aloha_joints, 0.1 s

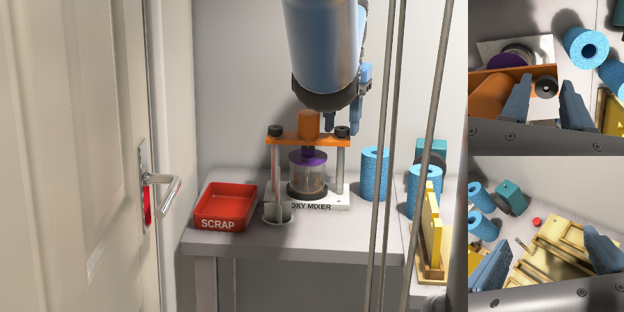R joints 19 6 103 42 -79 125, 580 -234 196, 60 49 -63, 63 -78 -1, 94. L joints -5 32 71 0 -103 168, 621 169 150, 1 0 -100, -29 -96 0, 38. Torso joints 816. Base. Camera -775 181 666, 91 13 -38, 13 -99 -1
[-0.086, 0.561, 1.235, 0.001, -1.789, 2.934, 0.40, 0.336, 0.106, 1.792, 0.740, -1.385, 2.188, 1.00, 0.816, 0.000, 0.000, 0.000]

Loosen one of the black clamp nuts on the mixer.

[-0.086, 0.563, 1.228, 0.003, -1.789, 2.816, 0.46, 0.335, 0.106, 1.791, 0.740, -1.385, 2.188, 1.00, 0.816, 0.000, 0.000, 0.000]
